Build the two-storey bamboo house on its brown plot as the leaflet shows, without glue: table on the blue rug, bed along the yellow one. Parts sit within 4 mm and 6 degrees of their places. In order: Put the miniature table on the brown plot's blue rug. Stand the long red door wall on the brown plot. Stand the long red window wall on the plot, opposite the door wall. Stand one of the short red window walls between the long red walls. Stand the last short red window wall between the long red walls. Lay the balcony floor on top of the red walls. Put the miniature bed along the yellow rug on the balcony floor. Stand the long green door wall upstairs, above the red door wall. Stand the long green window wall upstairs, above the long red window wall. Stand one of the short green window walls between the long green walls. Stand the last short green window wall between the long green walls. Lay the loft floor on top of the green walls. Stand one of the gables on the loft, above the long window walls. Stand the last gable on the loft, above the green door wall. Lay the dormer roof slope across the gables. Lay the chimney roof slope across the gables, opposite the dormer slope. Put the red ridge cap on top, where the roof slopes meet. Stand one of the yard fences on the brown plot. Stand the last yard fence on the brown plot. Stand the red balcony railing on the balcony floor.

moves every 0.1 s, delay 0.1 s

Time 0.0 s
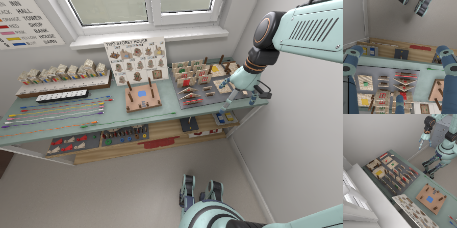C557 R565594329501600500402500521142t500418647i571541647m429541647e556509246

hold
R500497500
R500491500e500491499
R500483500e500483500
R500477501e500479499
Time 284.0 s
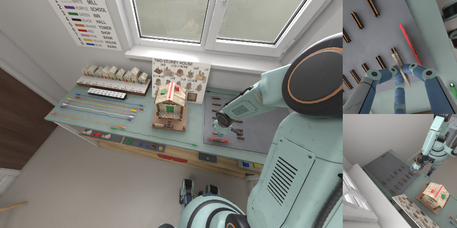C557 R570663324524596512410527466000t500495646i509507646m494504646e556525278

R437494503506500500500
R437495504506500500500
R438495504506499500500t500516490i481487486m520488485
R436495505506499500500t500517489i478486484m522487483
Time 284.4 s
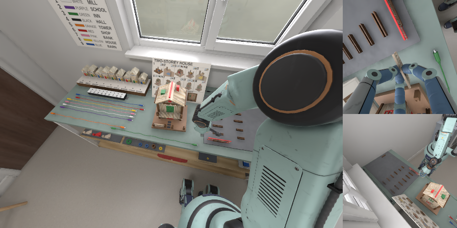C557 R542661326525594521411531468000t500495646i509507646m494504646e542524277

R438496507506499500500t500515491i481487487m519489486
R443498509506499500500t500516490i479486485m521488484
R451501512505499500500t500517489i478486484m522487483
R465504515
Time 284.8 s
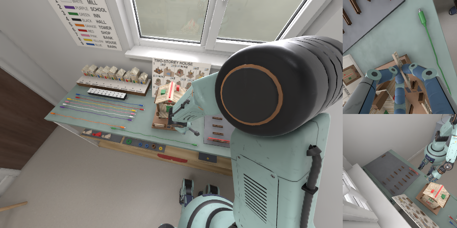C557 R517660331526592529411535469000t500495646i509507646m494504646e529527277

R480506516t500512493i485489490m516491489
R492504510
R498502503
hold
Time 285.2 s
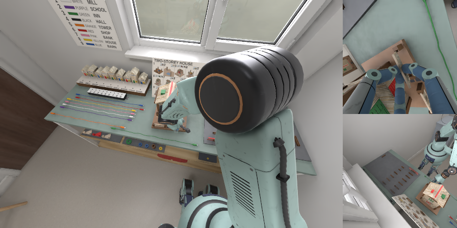C557 R512661335525592530411534469000t500495646i510507646m494504646e526531280

hold
R500505502501498499500t500511494i486491491m514492491
R500510503500496498500t500508495i490492493m511494493
R500511502t500506496i492494495m509495495
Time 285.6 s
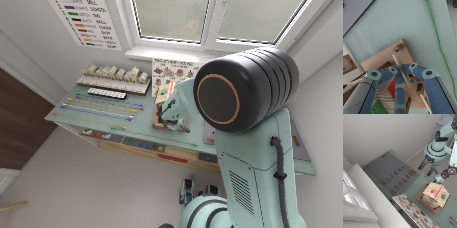C557 R512664335526592531413536467000t500495646i510507646m494504646e525532281

R501509501500498499500t500505497i493495496m507496496
R501505500t500505498i494496497m506497497
Rt500504498i495496497m505498497
Ri496496498
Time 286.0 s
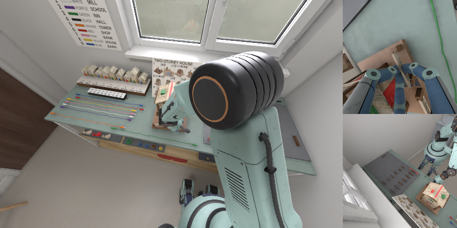C557 R512666336526591531414536465002t500494646i510507646m493504646e524534282

Ri496497498m504498498
R500501501500500501500t500503499
R501501504500500502500
R502502506501500503500
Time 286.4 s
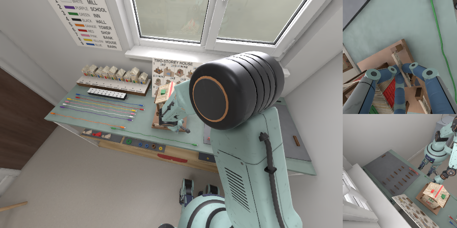C557 R512666336525592531413535465002t500494647i511507646m493504646e525534283

R502506505
R501510502500499501500
R500508501t500504498
R500503501500500500500m505497497
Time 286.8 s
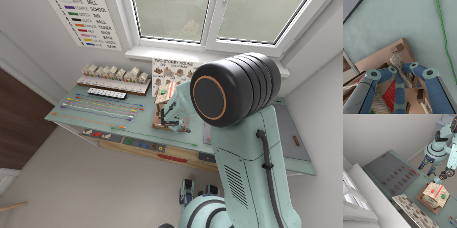C557 R512669337522592532413533465003t500494647i511507646m493504646e525535284

hold
hold
R501500501501500504500
R502499500501500508500
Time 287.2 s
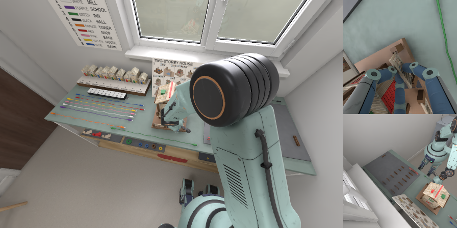C557 R512669338521592532412532465003t500494647i512507646m493504646e526535284

R503498500501500510500
R503498501502500511500
R503497501502500510500
R502497500501500509500
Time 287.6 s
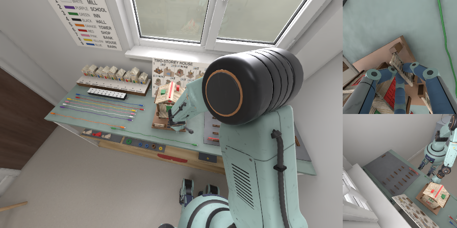C557 R513668338507594534408519465003t500494646i512508647m493504646e531532283

R501498500500500506500
hold
Rt500503498m503497498
hold
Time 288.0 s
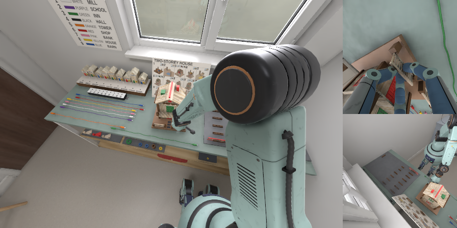C557 R513668337502594534407514465003t500494646i512508647m493504646e533531283

R500500501501500501500
R501499500501501504500
R502499500501502507500
R502500500501502508500
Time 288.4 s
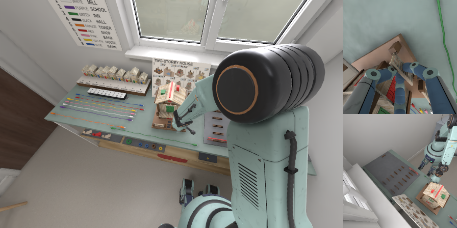C557 R513667337497594535406510467003t500494646i513507647m493504646e535531283

R502502500501501507500
R501504500501500506500t500503499
hold
hold
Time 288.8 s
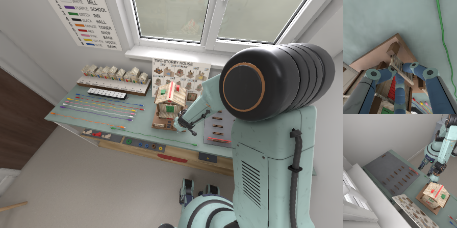C557 R514669337490593536406502467003t500493647i512508647m493504646e537531284

hold
R500503500
R500507501500500501500
R501508501
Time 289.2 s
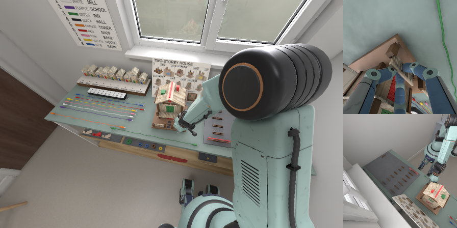C557 R514670337489593536406502467003t500493647i512507647m493504646e537532285

R501508501
R500508500501501500500
R500508500
hold
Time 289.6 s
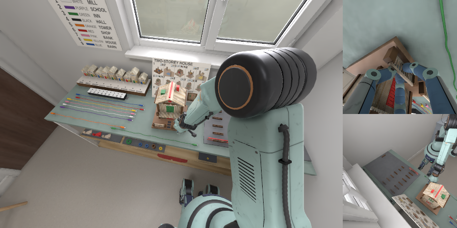C557 R514673337489592537405501468003t500493647i512507647m493504646e536534287

R500502500500500501500m504498498
hold
hold
hold
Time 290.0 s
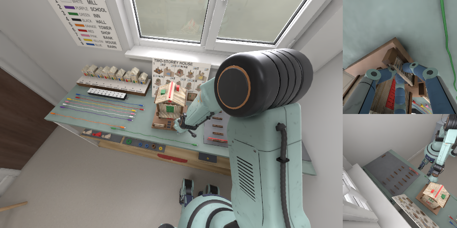C557 R514673337488592536405501468003t500493647i512507647m493504646e536535287

Rt500504498
Rt500501498i496497498m501499498
Rt500495499i499499499m497502499
Rt500492500i502500500m494503500
Rt500492501i502501500m494503501
Rt500492501
R501500501500500499500t500492502
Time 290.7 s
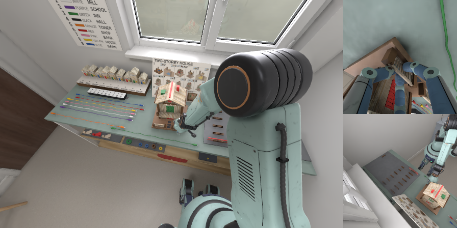C557 R514673337488592537405501468011t500489645i514508647m488507646e536535287

R501498502500500496500t500491502m499501500
R500497501500500494500t500491503
R497496501500500493500
R496495501499500493500t500502500i499499500
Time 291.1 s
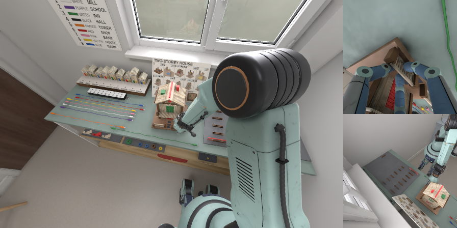C557 R514673338494593537406507468019t500480647i515509647m486508646e534534286

R496492499498500491500t500504499
R496487496498500490500t500504499
R496483489499500492500i498499499
R497480482i499500500
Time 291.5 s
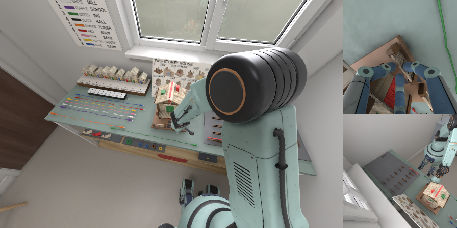C557 R512668337506594535407518467017t500483647i514508647m486508646e531531282

R507483481
R519490483499501500500t500499500i501501500m499501500
R526495487498510501500
R527498490496522501500
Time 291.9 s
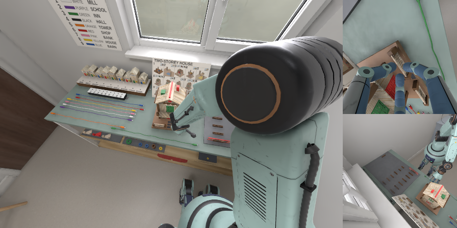C557 R517662329508594534407519469017t500483647i514508647m486508646e535525276

R527499493495531502500
R527499494495535503500
R529500494495537504500
R532500494495537504500
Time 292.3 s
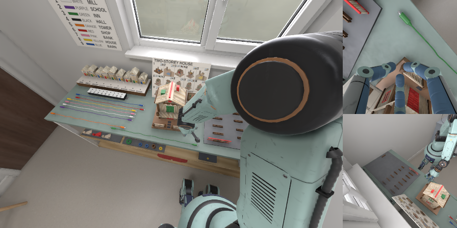C557 R529661325517596521402515514018t500483647i514508647m485509646e539524276

R535500494496537505500
R538500494497537506500
R540500494498538506500
R540499494498538506500
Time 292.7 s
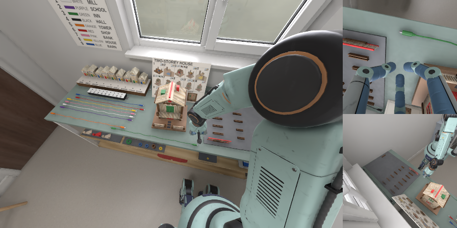C557 R545661322516598506424509564018t500483647i514508647m485509646e548524277

R537500494499537506500
R535501494500537506500
R532501494501537505500
R530501495502537505500
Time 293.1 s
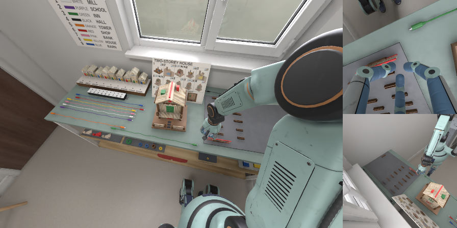C557 R561662319507600498470504595018t500483647i514508647m485509646e557524277

R529502494503533505500
R529503494503527503500
R527505495502517502500
R523508496
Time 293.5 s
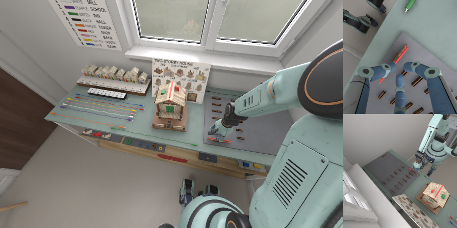C557 R573663317501600501515499599018t500483647i514508647m485509646e565524276

R515507497
R506503499
hold
hold
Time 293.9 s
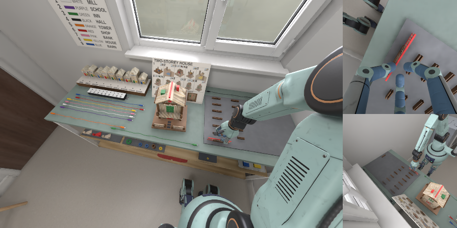C557 R579665316500600501517499599018t500483647i514508647m485509646e567525277

R499511500499500499500
R499521501
R500525501499500500500
R500522500
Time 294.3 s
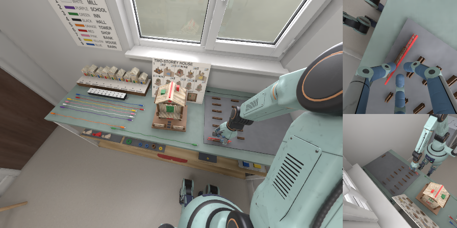C557 R578671316501600500517500599018t500483647i514508647m485509646e568530282

R500513500
R500504500
hold
Rt500505500i496497500m504497500
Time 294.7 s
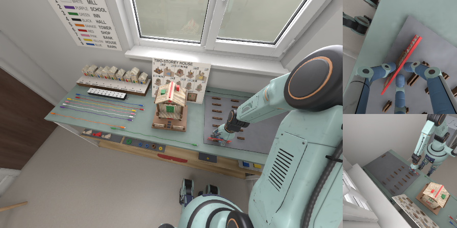C557 R578676316500600499517500599018t500483647i514508647m485509646e569533285

hold
Rt500505500i495497500m504497500
Rt500505500i495497500m504498500
Rt500500499i495497500m504498500
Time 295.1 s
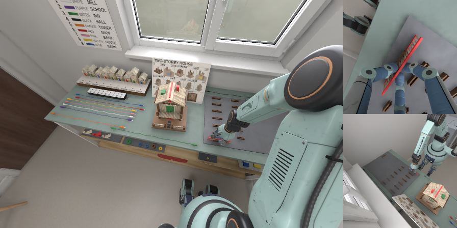C557 R578675316500600500517500599009t500487647i510506647m489506647e569533285

Ri495497500m504498500
Rt500499499i495497499m505497500
Ri499499499m505497500
Rt500508497i490494493m509495494
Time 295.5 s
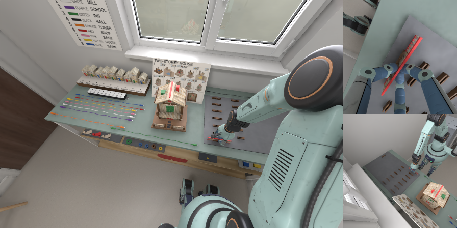C557 R578675316500600500517500599004t500486647i506504648m493504648e569533285

Rt500515493i481489487m517490487
Rt500519489i475486480m522487481
hold
hold
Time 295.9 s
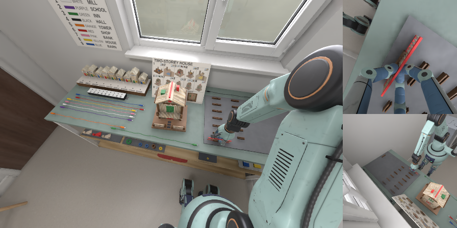C557 R578675316500600500517500599000t500488646i505503646m495503646e569533285

R500490500t500518490
R499478500
R498465500
R496454502
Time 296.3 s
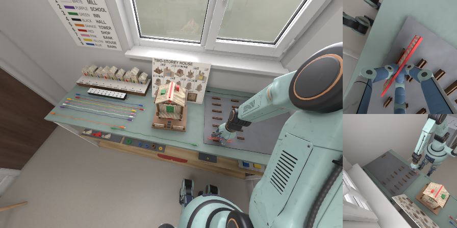C557 R578669316501600500517500599000t500489646i505503646m495503646e567527278

R490446505
R481445507
R468450511503500499500
R458460514506499499500
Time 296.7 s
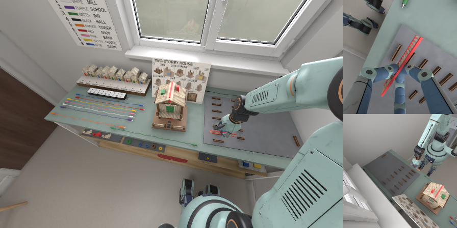C557 R572646318501600501517499599000t500489646i505503646m495503646e560515262

R449473516508498499500
R444483518509499500500
R442492520509499500500
R440498520509498500500
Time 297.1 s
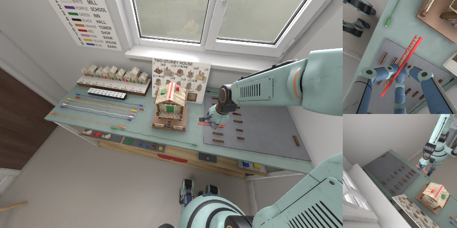C557 R550635326503599513515486598000t500489646i505503646m495503646e553512257

R439502520509498500500
R439502520509499500500
R440502520510499500500
R440502520510498500500
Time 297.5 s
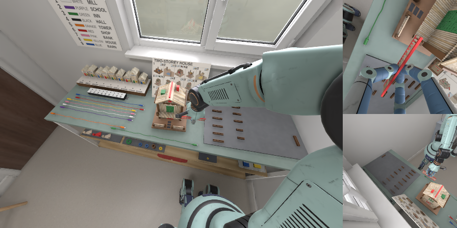C557 R524635335505596526513474596000t500489646i505503646m495503646e544515262

R443504518510498501500
R449506516509499501500
R462508513
R475510509502499500500
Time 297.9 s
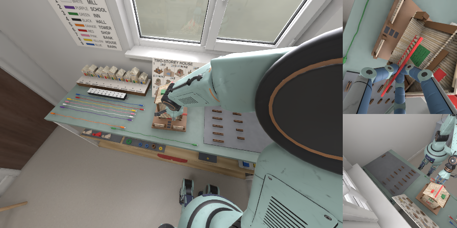C557 R501636343504592538511461592000t500489646i505503646m495503646e534520268

R488507504
hold
R500500500
R501500500500500501500
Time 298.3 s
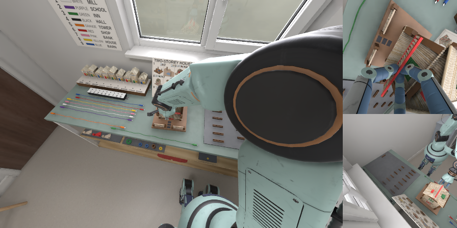C557 R497639345504592539511461591000t500489646i505503646m495503646e532521270

hold
hold
R501505501500499501500t500516491i479488484m519489485
R503510502500498502500t500512494i483490488m515492489
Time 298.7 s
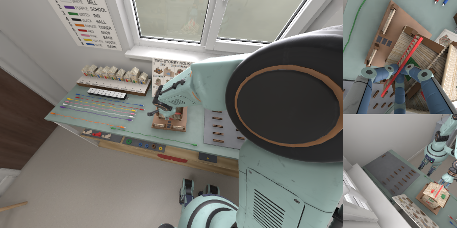C557 R497639345503592539511461591000t500489646i505503646m495503646e532521270

R503511501t500510496i486492491m512493492
R502509501t500508497i488493493m510494494
R500505500t500507497i490494494m508495495
Rt500506497i491495495m507496496
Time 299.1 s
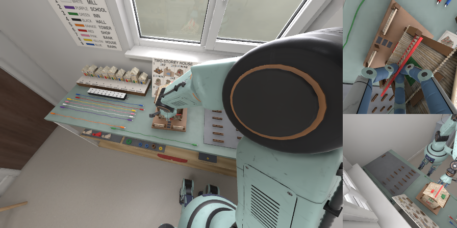C557 R498643345501592539510461592001t500488647i505503647m494503646e532523272

Rt500505497i492495495m506496496
Ri493495496
R500500501t500505498i493496496m505497497
R500500503t500504498i494496496
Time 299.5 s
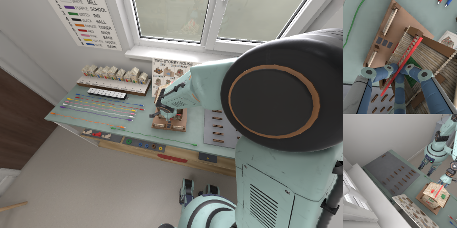C557 R498643345501592539510461591002t500487646i505503647m494503646e532523272

R500501505
R500502505
R500504504i494496497
R500506503501500499500
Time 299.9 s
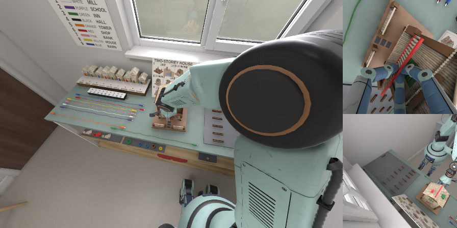C557 R498644347501592539510461592002t500487646i505504647m493504647e531524273

R500508502t500504499
R499505501500500500500
R500502500m505497497
hold
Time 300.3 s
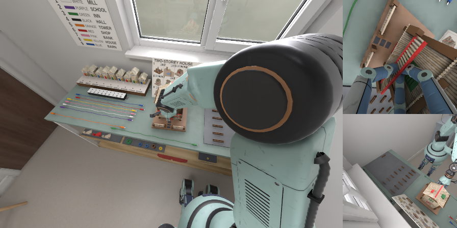C557 R498646347502592539510461591003t500487647i505504647m493504647e531525274

hold
R499501501499500496500m505497497
R499502501499500493500
R499503500499500493500
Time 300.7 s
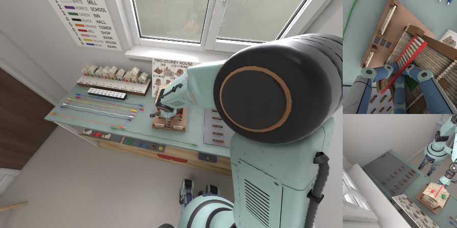C557 R498646347505592539508461592003t500487647i505504647m493504647e529526275

R500505499499500495500
R500508499499500497500
R500509499
R500506499
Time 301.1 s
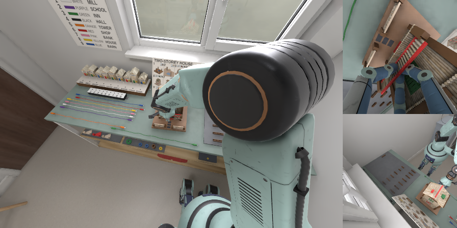C557 R498648347511592537506462592003t500487647i505504647m493504647e527528276

hold
hold
R500500500501499502500
R500500500501499504500
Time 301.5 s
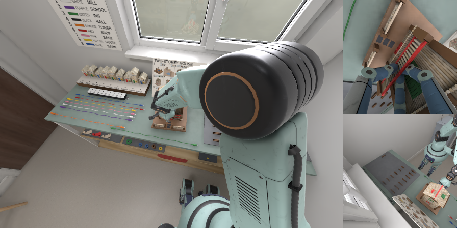C557 R498649347510592537506462592003t500487647i505504647m493504647e527528277

R500502500
R500505500
hold
R500502500
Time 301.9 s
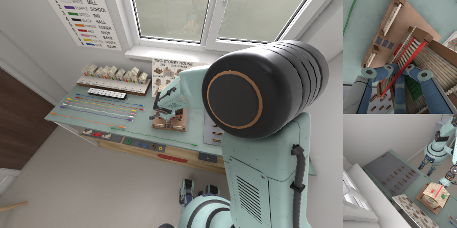C557 R497650347507592538507461592003t500487647i505504647m493504647e528528277

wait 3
Rt500502499i498497497m503498498
Rt500499500i504501499m498501499
Rt500497500i508503500m494503500
Rt500497500i508503500m494503500
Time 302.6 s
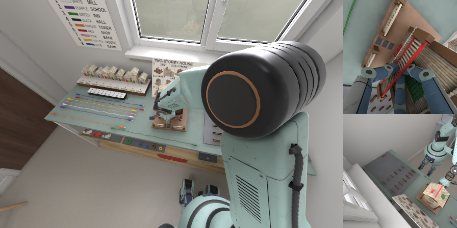C557 R497651347507592538507461592008t500486647i508506646m491506646e527528277

Ri508502500m495502500
Ri503501500
hold
R500499500
R500492499
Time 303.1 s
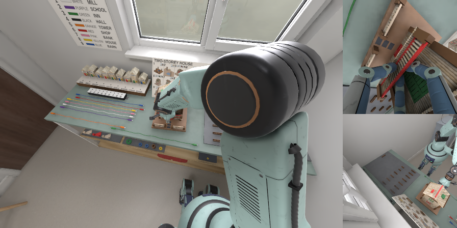C557 R497651347507592538507461592016t500484646i514508647m486508646e528528277

R499485497
R499477494
R499469492
R499457494
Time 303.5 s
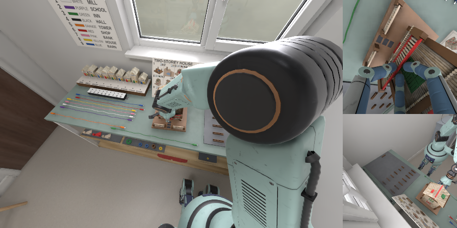C557 R497643345507592538507461592016t500484646i514508647m486508646e530523271

R500446498500500500500
R502440500
R505440500500499500500t500494500i505503500m495503500
R512447500499496500500t500482500i515509500m485509500
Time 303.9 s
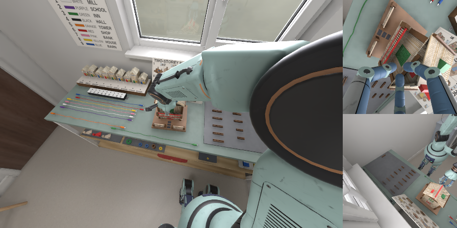C557 R498619344507592539506461592017t500484646i514508647m486508646e538514259

R520458499498490500500t500473500i525515500m475515500
R521473500496479500500t500467500i531518500m469518500
R519485500494468500500t500473500i525514500m475514500
R518491501493463499500
